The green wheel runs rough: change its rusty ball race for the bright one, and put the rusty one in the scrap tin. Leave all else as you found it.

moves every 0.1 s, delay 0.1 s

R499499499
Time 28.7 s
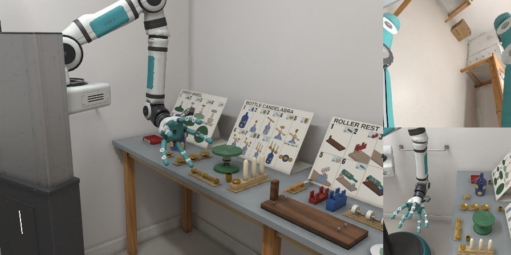C514 R500588532551529419415502447158t500410647i585472647m553573647r447573647l415472647e465468581

R501498503502501499500
R503497510505501498500
R507495520509502497500
R510493529513504496500
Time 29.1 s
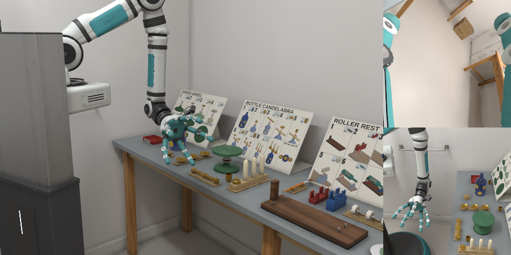C514 R501587535551532420415506448158t500410647i585472647m553573647r447573647l415472647e464466582

R513491535516505495500
R513491536518505495500
R513491535518505495500
R514491534518506496500
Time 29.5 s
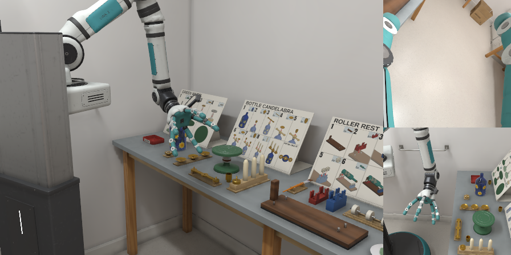C514 R506584550548547426412523457158t500410647i585472647m553573647r447573647l415472647e455457584

R513491534518506496500
R513491534518506496500
R513491533518506497500
R513491532518506497500
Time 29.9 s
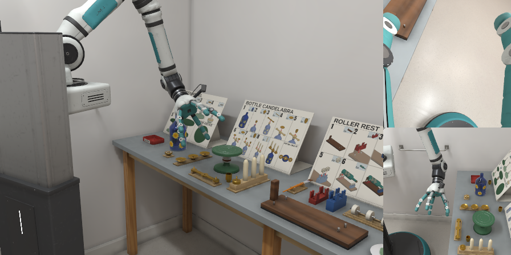C514 R513581567545564438411538476158t500410647i586472647m553573647r447573647l415472647e447449583

R512492532518506497500
R512492532519506497500
R512492531519507498500
R512492531518507498500
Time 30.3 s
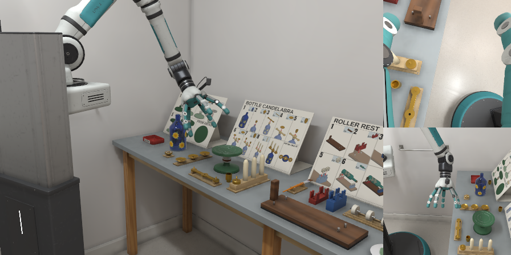C514 R518578582542578453411546496158t500410647i586472647m553573647r447573647l415472647e443445581

R512492531518507498500
R512492531518506498500
R512492531518506499500
R512492531518507499500
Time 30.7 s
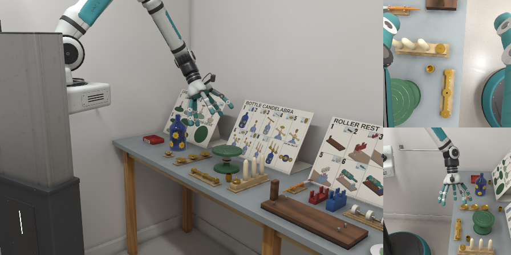C514 R522576595540586468413547514158t500410647i586472647m553573647r447573647l415472647e442444580

R513492531518507499500
R512492531518507500500
R512493531518507500500
R512493532518508500500
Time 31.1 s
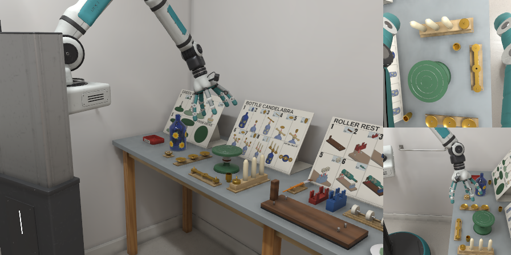C514 R528573611538592489416539538158t500410647i586472647m553573647r447573647l415472647e442444580

R512492532518508500500
R512492533518507501500
R512493532518507501500
R512493531517507501500
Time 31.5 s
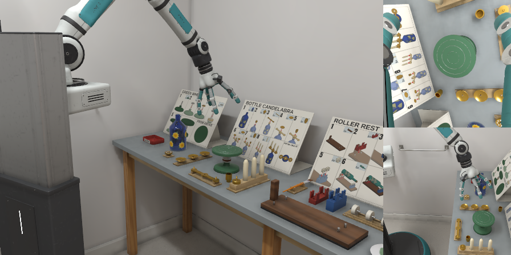C514 R533570624537593507420528554158t500410647i586472647m553573647r447573647l415472647e443445580

R510493526515506501500
R507495519511504501500
R503497510506503501500
hold
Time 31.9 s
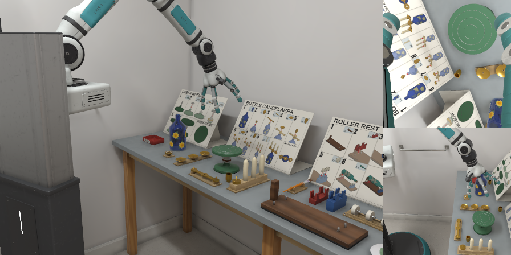C514 R537568635536591521425515564158t500410647i586472647m553573647r447573647l415472647e446447581

R499499500501500500500
hold
hold
hold
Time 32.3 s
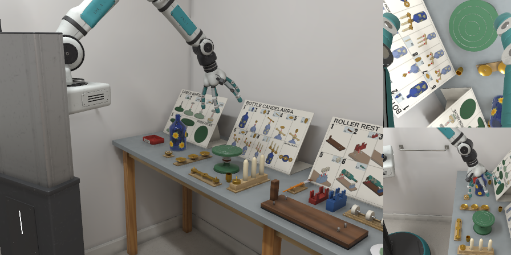C514 R537568635536591522425514565158t500410647i586472647m553573647r447573647l415472647e446447581

hold
hold
R498498498
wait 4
R499503499e500505500
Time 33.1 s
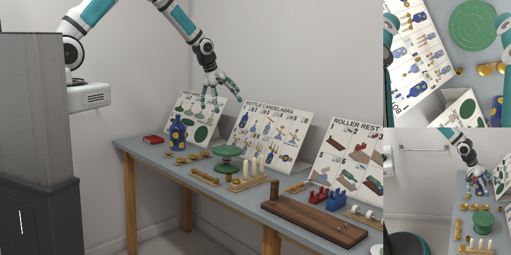C514 R537568635536591522425514565158t500410647i586472647m553573647r447573647l415472647e446447581

R499510499e500511500
R499517499e500518500
R500521500e501522501
R500526499e503524502
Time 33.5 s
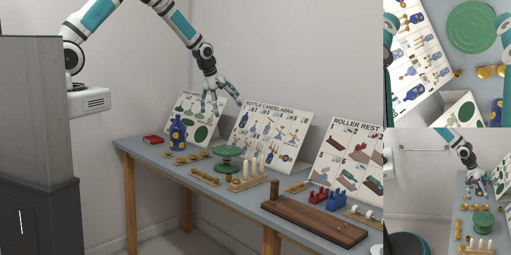C514 R537574635536591522425514565158t500410647i586472647m553573647r447573647l415472647e446451581

R499524499e502522501
R499521499e501521501
R499518499e500520500
R499519499e500521500
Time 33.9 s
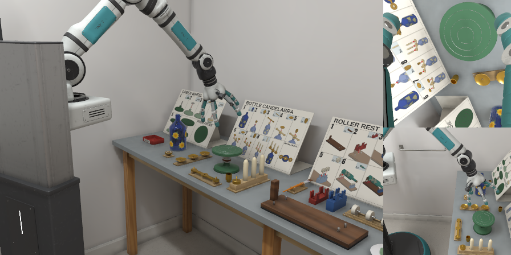C514 R537584635536591522425514565158t500410647i586472647m553573647r447573647l415472647e447461581

R499519499e500521500
R499519500e500521500
R499519500e500521500
R499521499e501522500
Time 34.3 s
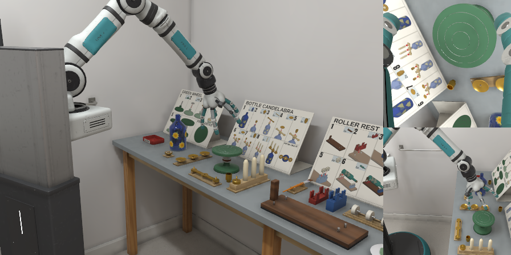C514 R537593635536591522425514565158t500410647i586472647m553573647r447573647l415472647e446470581

R499520499e500521500
R500519499e500521500
R500514499e498519499
R499509499e498514499
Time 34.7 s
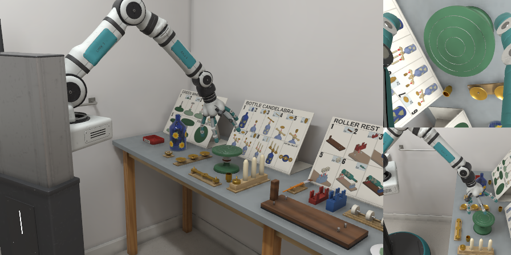C514 R537601635536591522425514565158t500410647i586472647m553573647r447573647l415472647e446479581

hold
hold
hold
hold
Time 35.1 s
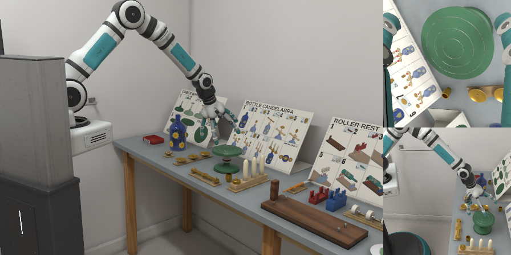C514 R537603635536591522425514565158t500410647i586472647m553573647r447573647l415472647e446482581

hold
R502502499499500502500t500503500i497501500m498498500r502498500l503501500
R504507500497500506500i498501501m499499501r501499501l502501501
R507514500494500510500t500508503i488504504m493490504r507490504l512504504
R510518500492500513500t500501500i499500500m500499500r500499500l501500500
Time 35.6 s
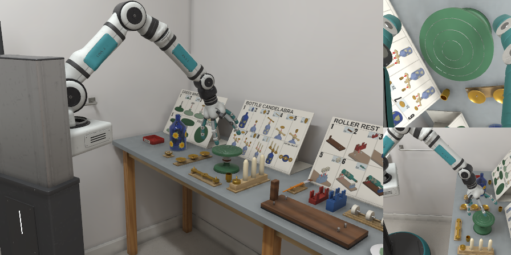C514 R538604635533592520425513565158t500413647i583473647m552571647r448571647l417473647e448484582

R512520500491500515500t500501500i500500499m500499500r500499500l500500499
R511521500491500515500t500509502i488504503m493490503r507490503l512504503
R510522500492500514500t500499499i502499498m501502498r499502498l497499498
R508522500493500512500t500498499i502500499m501502499r499502499l498500499
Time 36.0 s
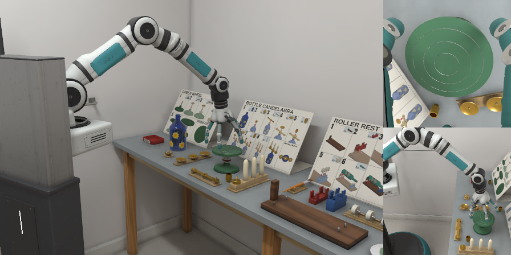C514 R542613635513599507423505564150t500417648i578474648m549567649r451567649l422474648e458498587

R505520500496500508500t500506500i491503501m495494501r505494501l509503501
R501519500498500503500t500498499i503499498m501502498r499502498l498499498
R499516499t500497499
R499513500t500499498i506498497l494498497
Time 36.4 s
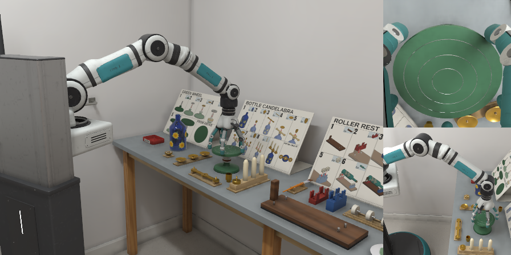C514 R544622635500600500423500564140t500421648i573476649m546563649r454563649l427476649e466511591

R499508500t500506499i498500499m500500499r500500499l501501499
R499503500t500510500i493502500m497495500r503495500l507502500
Rt500510500i491503500m495492500r505492500l509503500
Ri490504500m494491500r506491500l510503500
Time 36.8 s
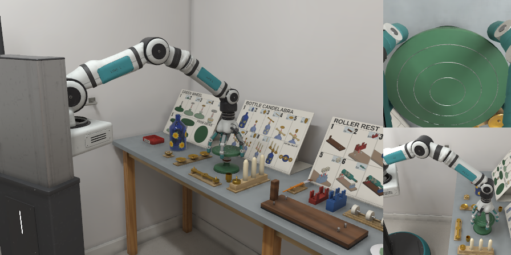C514 R544627635500600500423500563144t500423646i575475647m548566647r452566647l424475647e467514591

Rt500495500i501500500m494492500r506492500l505502500
R499499500t500505502i486504502m492489502r508490502l514504502
Rt500519502i469510500m483477501r517477501l529510500
Rt500530501i456515497m474465498r525466498l543515497
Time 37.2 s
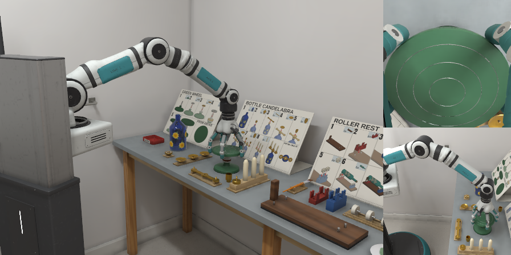C514 R544627635500600500423500563135t500423647i573476646m545560646r456560646l429476646e467514591

R499496499t500528500m474465497r525466497l542515496
R499490499r525466497
R499483499m474466497
R499476500
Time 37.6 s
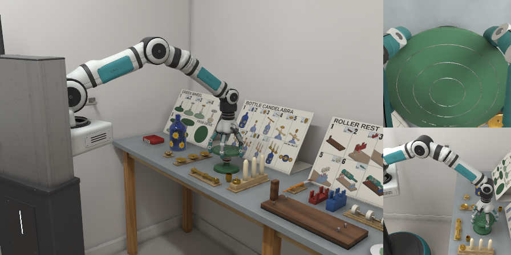C514 R544626635500600500423500563132t500425647i571477647m544559647r457559647l430477647e466513591

R495473502
R487476505
R474482510
R460490516
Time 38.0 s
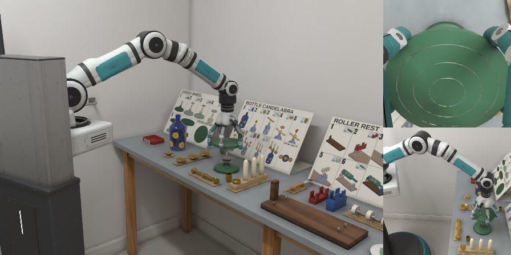C514 R542617636501600500423500563132t500425647i571477647m544559647r457559647l430477647e463507591

R451494520
R447496522500500501500
R447497522
R448498521
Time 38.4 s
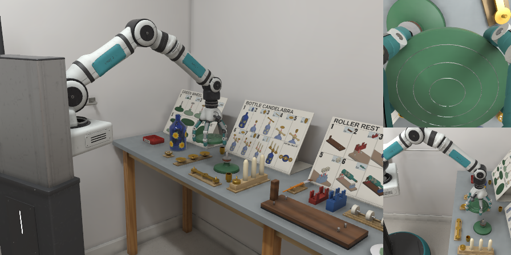C514 R523615644500600500423500563132t500425647i571477647m544559647r457559647l430477647e453496593

R448497521
R448497521
R447497521
R447498521
